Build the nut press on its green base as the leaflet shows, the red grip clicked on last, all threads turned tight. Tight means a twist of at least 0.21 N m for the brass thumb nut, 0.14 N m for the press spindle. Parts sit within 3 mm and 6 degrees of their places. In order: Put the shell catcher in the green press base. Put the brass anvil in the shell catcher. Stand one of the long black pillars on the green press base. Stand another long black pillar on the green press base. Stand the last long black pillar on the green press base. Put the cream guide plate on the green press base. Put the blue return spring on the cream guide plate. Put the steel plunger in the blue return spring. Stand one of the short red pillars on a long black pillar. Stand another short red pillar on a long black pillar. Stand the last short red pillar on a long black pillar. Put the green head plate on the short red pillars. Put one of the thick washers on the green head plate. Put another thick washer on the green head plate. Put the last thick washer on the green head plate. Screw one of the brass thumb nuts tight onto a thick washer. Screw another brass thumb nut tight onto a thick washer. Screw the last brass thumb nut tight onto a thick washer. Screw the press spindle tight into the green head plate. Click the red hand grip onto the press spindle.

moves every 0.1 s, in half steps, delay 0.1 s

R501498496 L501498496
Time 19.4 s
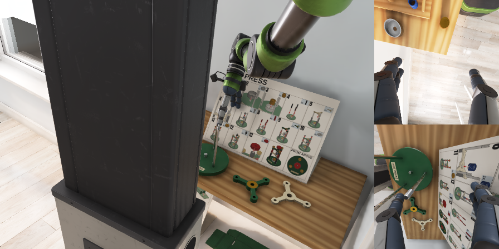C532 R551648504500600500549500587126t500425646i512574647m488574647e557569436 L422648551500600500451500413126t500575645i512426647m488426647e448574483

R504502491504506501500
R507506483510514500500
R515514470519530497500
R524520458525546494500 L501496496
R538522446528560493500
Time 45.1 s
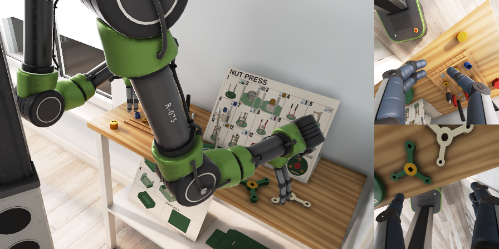C532 R572666433500600500561500421126t500425646i512574647m488574647e509607375 L461655522501600496476504597040t500529645i512472647m488472646e415609437

L410572561506472503500
L426574548506478503500
L452566530504486501500
L475552516
L491530506
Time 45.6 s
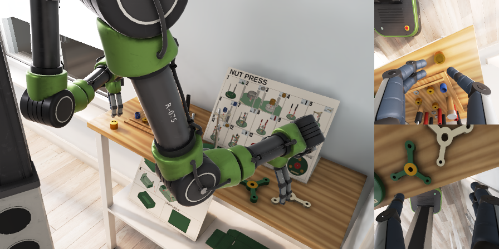C532 R572666433500600500561500421126t500425646i512574647m488574647e509607375 L444670534500600499458501591040t500529645i512472647m488472646e422609437

hold
hold
hold
L500512498
L500526498
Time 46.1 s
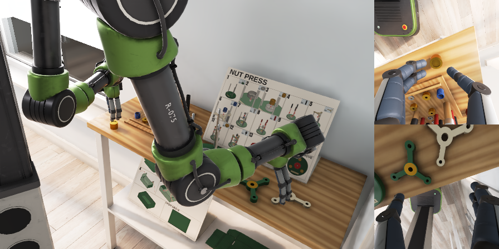C532 R572666433500600500561500421126t500425646i512574647m488574647e509607375 L443674535500600500457500590040t500529645i512472647m488472646e422609437

L500538500
L500544500
L498538500
L498530500
hold
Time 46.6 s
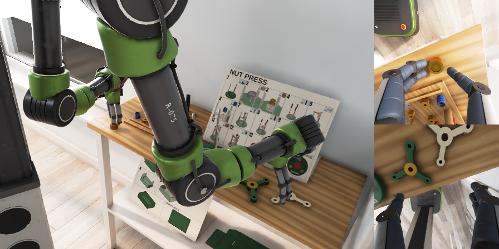C532 R572666433500600500561500421126t500425646i512574647m488574647e509607375 L443681535500600500457500590040t500529645i512472647m488472646e423610438

hold
hold
hold
Lt500496500i500504500m500504500
Lt500495500i500505500
Li500505500m500504500
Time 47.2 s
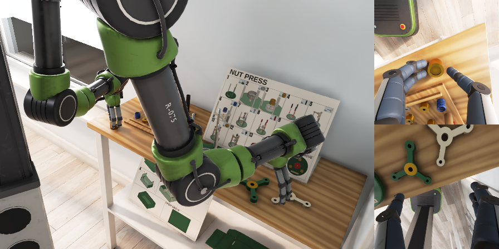C532 R572666433500600500561500421126t500425646i512574647m488574647e509607375 L443683535500600500457500590037t500527645i512474647m488474646e423610439

L498500498t500495500i500505500m500504500
Lt500496500i500505500m500504500
Lt500496500i500505500m500504500
Lt500501500i500502500m500504500
Lt500497499i500502499m500501500
Lt500492497i500505498m500504498
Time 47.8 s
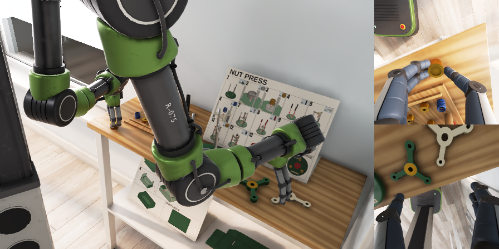C532 R572666433500600500561500421126t500425646i512574647m488574647e509607375 L443683535500600500457500590027t500523646i512480647m488479647e423610439

Lt500487495i500509497m500507497
L500496500t500487495i500510497m500509497
L502478498t500488496
L507456495500502500500t500489497
L525430486500512500500
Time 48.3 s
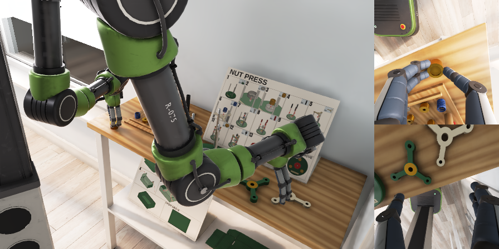C532 R572666433500600500561500421126t500425646i512574647m488574647e509607375 L443683535500600500457500590023t500520644i512480646m488479646e423610439

L547412476500524500500
L573406464500534500500
L589408457500542500500
L600416453500546500500
L602422451500550500500
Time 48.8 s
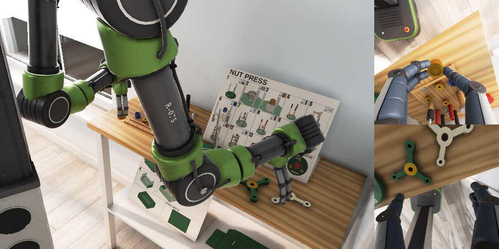C532 R572666433500600500561500421126t500425646i512574647m488574647e509607375 L453666530500600500472500596023t500520645i512480646m488480646e418609436

L605428448500550500500
L605432448500550500500
L605434448498550500500
L605438448498550498500
L605440446498550498500
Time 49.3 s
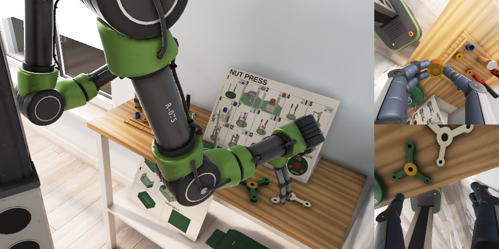C532 R572666433500600500561500421126t500425646i512574647m488574647e509607375 L475652520499600501507499600023t500520645i512480646m488480646e414609441

L604442443500550498500
L604444443498550500500
L604446441498550500500
L604448441498550498500
L604450439498550498500
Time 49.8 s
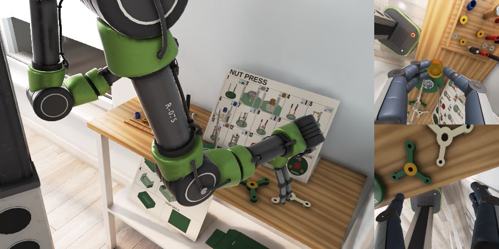C532 R572666433500600500561500421126t500425646i512574647m488574647e509607375 L497640509499600501542500591023t500520645i512480646m488480646e419611450

L602454439498550498500
L601458437498550500500
L601462435498548500500
L599470434498548500500
L590486439498544498500
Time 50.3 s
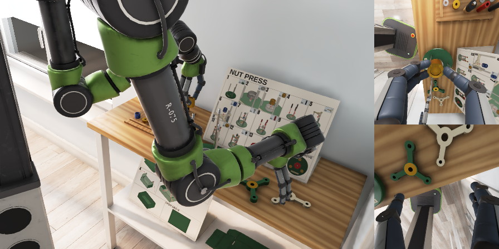C532 R572666433500600500561500421126t500425646i512574647m488574647e509607375 L518631496499600501571500571023t500520645i512480646m488480646e432611457

L577504447498538498500
R498498500 L551520464498526498500
L526526480
L507522493
hold
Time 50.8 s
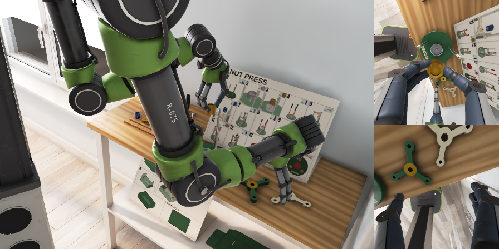C532 R572666433500600500561500421126t500425646i512574647m488574647e509607375 L533633487500600500586500551023t500520645i512480646m488480646e441611459

hold
hold
hold
L498506498504496503500
L500518498506492503500
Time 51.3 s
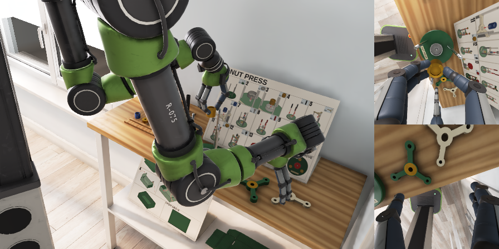C532 R572666433500600500561500421126t500425646i512574647m488574647e509607375 L533634487500600500586500551023t500520645i512480646m488480646e440611459

L500532498507492505500
L500546500
L498562500
L498578500
L498588500
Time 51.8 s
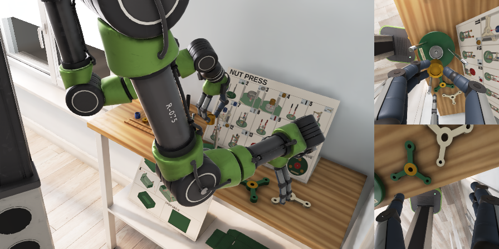C532 R572666433500600500561500421126t500425646i512574647m488574647e509607375 L534644487497600503584501554023t500520645i512480646m488480646e438611458

L498592500
L496590499
L496584499
L498566500
L498548500
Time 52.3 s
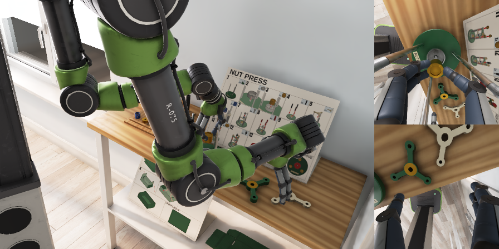C532 R572666433500600500561500421126t500425646i512574647m488574647e509607375 L533661487497600503584501554023t500520645i512480646m488480646e436611457

L498526500
hold
hold
hold
hold
L498512498
